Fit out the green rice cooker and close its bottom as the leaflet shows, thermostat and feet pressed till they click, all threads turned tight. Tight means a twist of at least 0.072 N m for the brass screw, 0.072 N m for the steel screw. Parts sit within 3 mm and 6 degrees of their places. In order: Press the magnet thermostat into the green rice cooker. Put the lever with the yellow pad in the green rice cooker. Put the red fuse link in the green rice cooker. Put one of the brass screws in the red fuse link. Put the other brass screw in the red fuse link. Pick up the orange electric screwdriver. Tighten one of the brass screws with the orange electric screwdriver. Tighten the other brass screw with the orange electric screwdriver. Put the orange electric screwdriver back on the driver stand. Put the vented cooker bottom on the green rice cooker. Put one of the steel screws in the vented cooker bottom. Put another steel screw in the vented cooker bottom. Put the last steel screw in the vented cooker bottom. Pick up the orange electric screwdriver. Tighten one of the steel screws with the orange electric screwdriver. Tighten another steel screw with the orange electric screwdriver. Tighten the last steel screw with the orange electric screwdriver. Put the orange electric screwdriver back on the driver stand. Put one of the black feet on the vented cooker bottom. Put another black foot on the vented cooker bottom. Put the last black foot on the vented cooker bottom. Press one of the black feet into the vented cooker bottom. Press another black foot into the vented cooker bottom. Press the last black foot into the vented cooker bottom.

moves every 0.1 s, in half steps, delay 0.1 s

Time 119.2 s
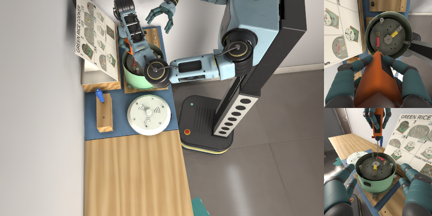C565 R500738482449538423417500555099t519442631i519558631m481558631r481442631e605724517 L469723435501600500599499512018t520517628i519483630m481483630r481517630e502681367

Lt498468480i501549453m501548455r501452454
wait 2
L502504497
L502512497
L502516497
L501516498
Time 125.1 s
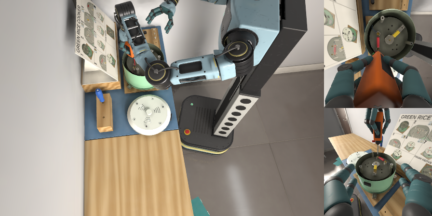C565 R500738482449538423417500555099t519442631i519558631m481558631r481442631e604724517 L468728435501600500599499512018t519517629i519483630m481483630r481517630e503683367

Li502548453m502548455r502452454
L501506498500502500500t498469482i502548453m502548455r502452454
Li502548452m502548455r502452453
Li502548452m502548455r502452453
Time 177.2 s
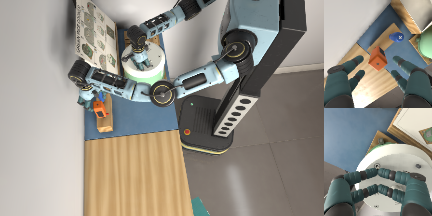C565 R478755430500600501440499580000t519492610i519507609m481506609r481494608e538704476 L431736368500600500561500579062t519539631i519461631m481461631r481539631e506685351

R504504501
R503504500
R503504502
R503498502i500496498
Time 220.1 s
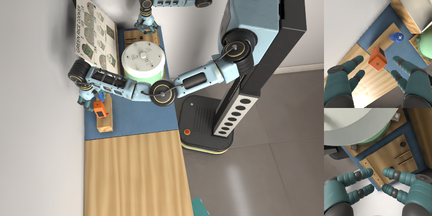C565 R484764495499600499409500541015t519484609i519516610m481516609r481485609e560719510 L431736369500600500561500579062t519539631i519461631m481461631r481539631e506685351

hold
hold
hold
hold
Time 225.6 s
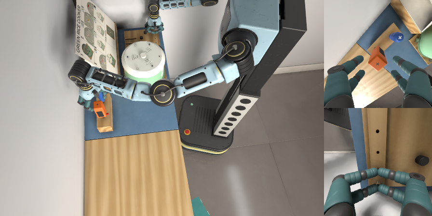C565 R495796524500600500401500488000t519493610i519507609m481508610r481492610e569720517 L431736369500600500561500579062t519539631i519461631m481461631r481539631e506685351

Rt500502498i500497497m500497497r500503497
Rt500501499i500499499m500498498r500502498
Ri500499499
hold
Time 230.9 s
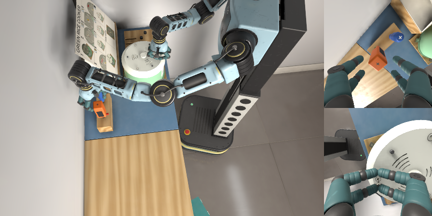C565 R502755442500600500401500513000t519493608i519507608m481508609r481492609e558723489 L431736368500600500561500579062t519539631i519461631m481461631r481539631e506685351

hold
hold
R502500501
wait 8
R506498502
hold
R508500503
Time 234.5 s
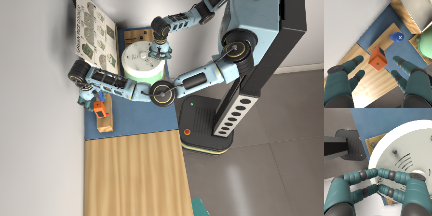C565 R503755442500600500401500513000t519493608i519507608m481508609r481492609e559723489 L431736368500600500561500579062t519539631i519461631m481461631r481539631e506685351

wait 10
R504502501
hold
R503504502
hold
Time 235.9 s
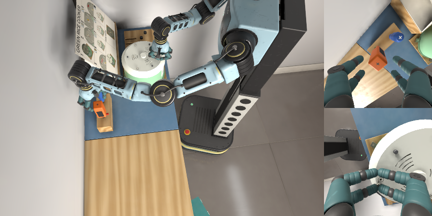C565 R504756442500600500401500513000t519493608i519507608m481508609r481492609e560723490 L431736368500600500561500579062t519539631i519461631m481461631r481539631e506685351

R502502501
R500502503
R500504503
hold
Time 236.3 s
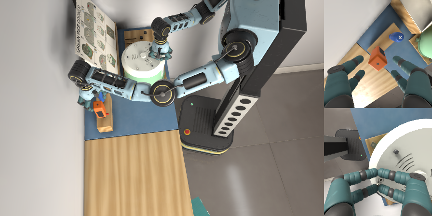C565 R504756442500600500401500513000t519493608i519507608m481508609r481492609e560723490 L431736368500600500561500579062t519539631i519461631m481461631r481539631e506685351

R502500501
hold
hold
hold
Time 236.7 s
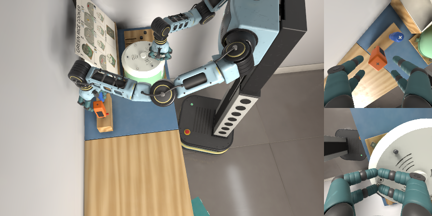C565 R503756442500600500401500513000t519493608i519507608m481508609r481492608e559723490 L431736368500600500561500579062t519539631i519461631m481461631r481539631e506685351

hold
hold
R503496502
hold
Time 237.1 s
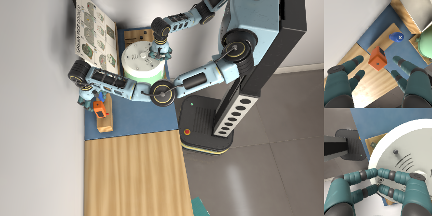C565 R503756442500600500401500513000t519493608i519507608m481508609r481492608e559723490 L431736368500600500561500579062t519539631i519461631m481461631r481539631e506685351

R503494502
R502494501
R502494501
hold
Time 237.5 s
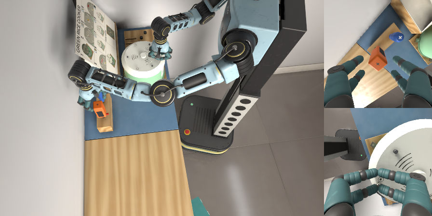C565 R503756442500600500401500513000t519493608i519507608m481508609r481492609e559723490 L431736368500600500561500579062t519539631i519461631m481461631r481539631e506685351

hold
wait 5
R506500502
R507500500
hold
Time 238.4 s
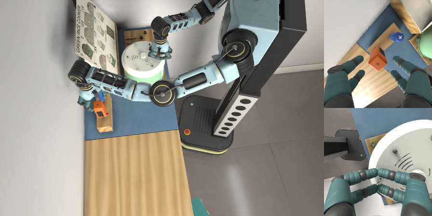C565 R503755442500600500401500513000t519493608i519507608m481508609r481492609e559723489 L431736368500600500561500579062t519539631i519461631m481461631r481539631e506685351

hold
hold
R503498502
hold
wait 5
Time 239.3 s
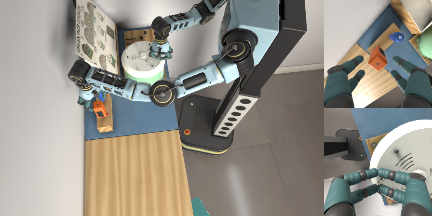C565 R504755442500600500401500513000t519493608i519507608m481508609r481492609e560723490 L431736368500600500561500579062t519539631i519461631m481461631r481539631e506685351

hold
hold
hold
R503500502
R506500502
hold
hold
R503500502
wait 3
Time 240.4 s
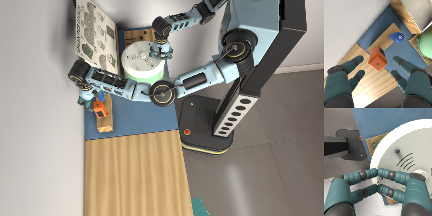C565 R504755442500600500401500513000t519493608i519507608m481508609r481492609e560724490 L431736368500600500561500579062t519539631i519461631m481461631r481539631e506685351

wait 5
R504498501
R507498500
hold
hold
hold
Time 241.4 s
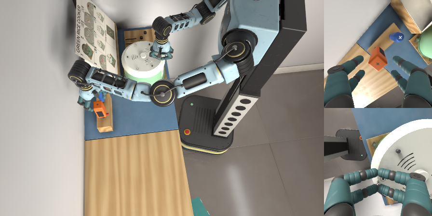C565 R505755442500600500401500513000t519493608i519507608m481508609r481492609e560724490 L431736368500600500561500579062t519539631i519461631m481461631r481539631e506685351

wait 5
R504498501
R506498499
hold
hold
hold
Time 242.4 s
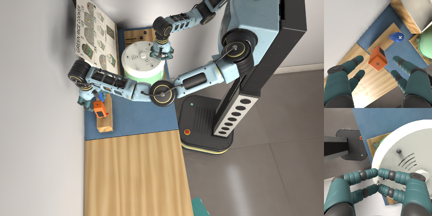C565 R505755442500600500401500513000t519493608i519507608m481508609r481492609e560724490 L431736368500600500561500579062t519539631i519461631m481461631r481539631e506685351

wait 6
R503502502
hold
R503504502
R502504501
R502504501
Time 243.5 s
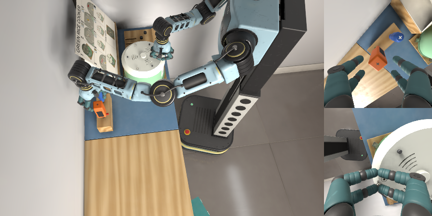C565 R505756442500600500401500513000t519493608i519507608m481508609r481492609e561724490 L431736368500600500561500579062t519539631i519461631m481461631r481539631e506685351

R502504501
hold
R502502504
R503498502
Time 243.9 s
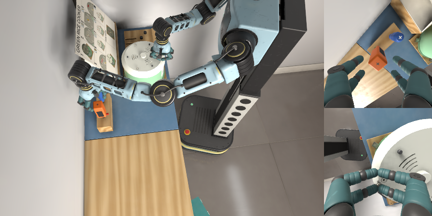C565 R505756442500600500401500513000t519493608i519507608m481508609r481492609e561724490 L431736368500600500561500579062t519539631i519461631m481461631r481539631e506685351

hold
R502498501
hold
hold
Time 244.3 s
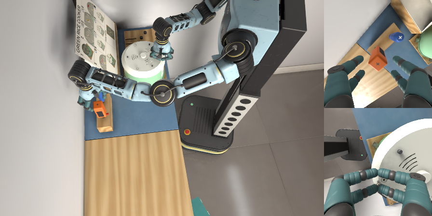C565 R505756442500600500401500513000t519493608i519507608m481508609r481492609e561724490 L431736368500600500561500579062t519539631i519461631m481461631r481539631e506685351

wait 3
R503498502
R503496502
R503494502
hold
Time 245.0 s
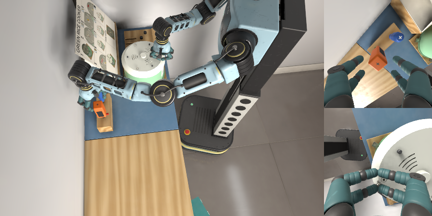C565 R505756442500600500401500513000t519493608i519507608m481508609r481492609e561724490 L431736368500600500561500579062t519539631i519461631m481461631r481539631e506685351

hold
R502496501
hold
hold
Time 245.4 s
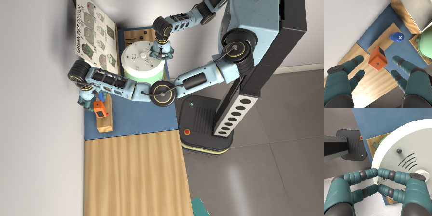C565 R505755442500600500401500513000t519493608i519507608m481508609r481492609e561724490 L431736368500600500561500579062t519539631i519461631m481461631r481539631e506685351

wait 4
R506500502
R508500503
hold
hold
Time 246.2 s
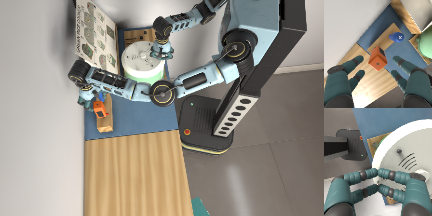C565 R506755442500600500401500513000t519493608i519507608m481508609r481492609e561724490 L431736368500600500561500579062t519539631i519461631m481461631r481539631e506685351

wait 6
R503500502
R503502502
R503504502
hold
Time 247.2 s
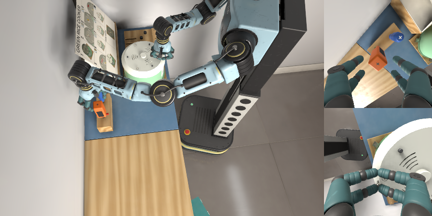C565 R506756442500600500401500513000t519493608i519507608m481508609r481492609e561724490 L431736368500600500561500579062t519539631i519461631m481461631r481539631e506685351

R504504501
hold
R503504502
hold
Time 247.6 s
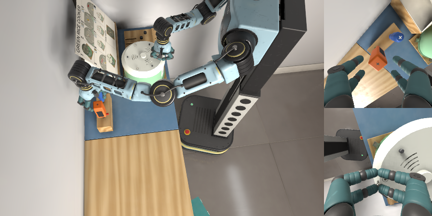C565 R506756442500600500401500513000t519493608i519507608m481508609r481492609e561724490 L431736368500600500561500579062t519539631i519461631m481461631r481539631e506685351

R500502503
R500502503
R500504503
hold
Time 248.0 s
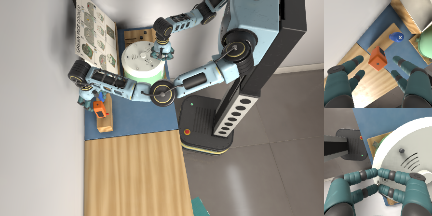C565 R506757442500600500401500513000t519493608i519507608m481508609r481492609e561724490 L431736368500600500561500579062t519539631i519461631m481461631r481539631e506685351

R502504501
R502504501
Rr500502499
R503504502
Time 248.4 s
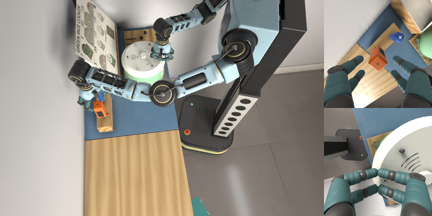C565 R506758442500600500401500513000t519493608i519507608m481507608r481493608e562724490 L431736368500600500561500579062t519539631i519461631m481461631r481539631e506685351

hold
R503504502
hold
hold
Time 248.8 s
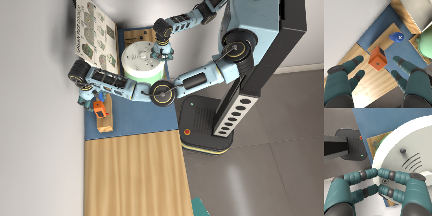C565 R506758442500600500401500513000t519493608i519507608m481507608r481494608e562725491 L431736368500600500561500579062t519539631i519461631m481461631r481539631e506685351

hold
hold
hold
hold
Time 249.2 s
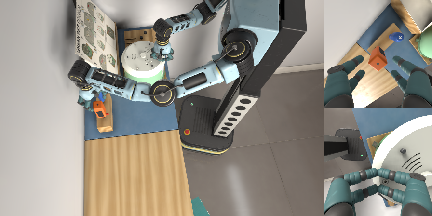C565 R506758442500600500401500513000t519493608i519507608m481507608r481494608e562725491 L431736368500600500561500579062t519539631i519461631m481461631r481539631e506685351

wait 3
Rr500501500
Rt500497500i500502500m500502500r500497500
Rt500494501i500506501m500506501r500494501
Rt500493501i500508501m500507501r500492501
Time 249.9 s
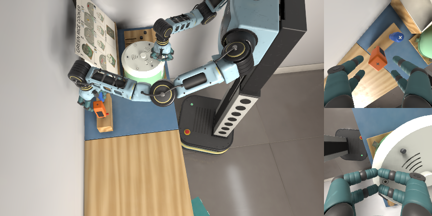C565 R506758442500600500401500513000t519493608i519507608m481507608r481493609e562725491 L431736368500600500561500579062t519539631i519461631m481461631r481539631e506685351

Ri500506501
Rt500497500
hold
hold
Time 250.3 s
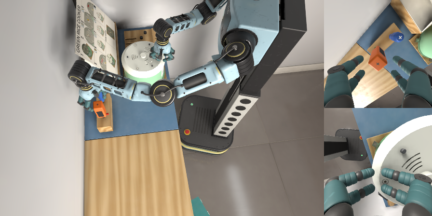C565 R506758442500600500401500513012t519486609i519514609m481514609r481485610e562725491 L431736368500600500561500579062t519539631i519461631m481461631r481539631e506685351

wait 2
R509494501497504500500t500498500i500503500m500503500r500498500
R513486502494506501500t500494500i500506500m500506500r500495500
R524474505490512503500t500493500i500507500m500507500r500493500
R533470509485518504500t500495500
R542476513480526508500t500494500i500507500m500507500r500493500
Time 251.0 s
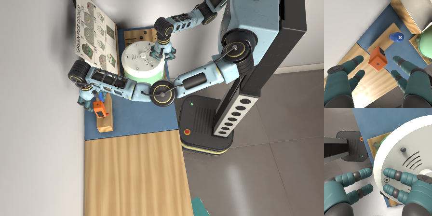C565 R507757443500600497401500516022t519481609i519519609m481519610r481481610e563725491 L431736368500600500561500579062t519539631i519461631m481461631r481539631e506685351

R549490518477532511500i500505500m500505500
R551504522475536514500t500495502i500505502m500505502r500495502
R551514525474538516500
R553520526473538517500t500496504i500504504m500504504r500496504
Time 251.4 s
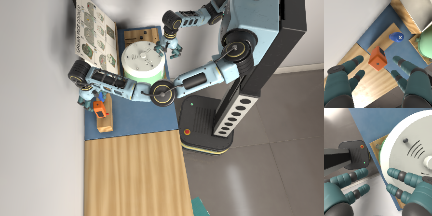C565 R514754444493599486405498531034t519475610i519525610m481525610r481475610e574729495 L431736368500600500561500579062t519539631i519461631m481461631r481539631e506685351

R553522526473540517500t500496504i500505504m500505504r500495504
R554522524473540517500t500493506i500508506m500508506r500492506
R554522524473540517500t500493505i500509506m500509506r500491506
R554522524473540517500t500492507i500509507m500509507r500491507
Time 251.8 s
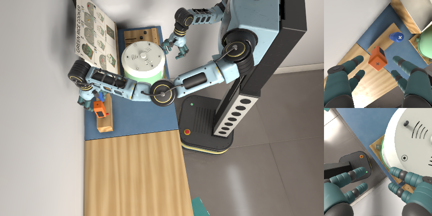C565 R521757448480595474414496551044t519469615i519530614m481530615r481470615e594730501 L431736368500600500561500579062t519539631i519461631m481461631r481539631e506685351

R554524524474540518500i500507507m500507507r500493507
R551524525474538518500t500494508i500506508m500506508r500494508
R550522524475536517500t500496507i500504508m500504508r500496508
R541518518479530515500t500496507i500503506m500503506r500497506
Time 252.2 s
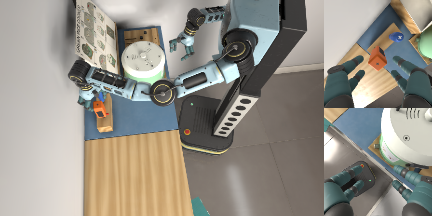C565 R529761452465588467428497569063t519461622i519540623m481540623r481460623e615725505 L431736369500600500561500579062t519539631i519461631m481461631r481539631e506685352

R532514513485524511500i500502504
R521508508
hold
hold
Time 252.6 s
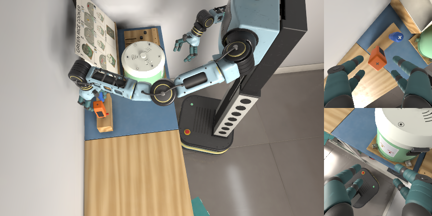C565 R534763454455582464439500579070t519457629i519543629m481543629r481457629e628719507 L431736369500600500561500579062t519539631i519461631m481461631r481539631e506685352

hold
hold
hold
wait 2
B498500500
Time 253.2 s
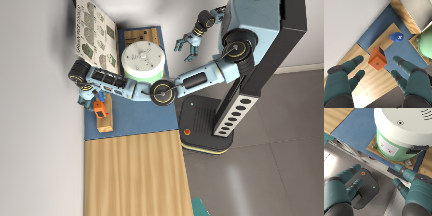C565 R534764454454581465439500580070t519457629i519543629m481543629r481457629e629718507 L431736369500600500561500579062t519539631i519461631m481461631r481539631e506685352

B491500500
B481500500
B470500500
R510496500 B461500500
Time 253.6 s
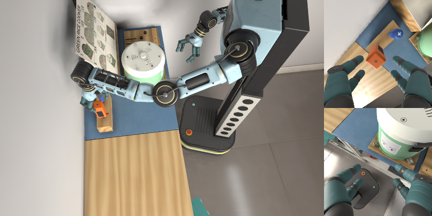C565 R539764453454581464439501580070t519457629i519543629m481543629r481457629e633718506 L435737368500600500561500579062t519539631i519461631m481461631r481539631e510685351

B453500500
B445500500
B439500500
B435500500
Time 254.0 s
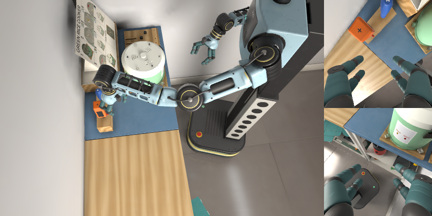C565 R560764449454581465439500579070t519457629i519543629m481543629r481457629e652718502 L457736363500600500561500579062t519539631i519461631m481461631r481539631e529685346

B433500500
B431500500
B430500500
B431500501
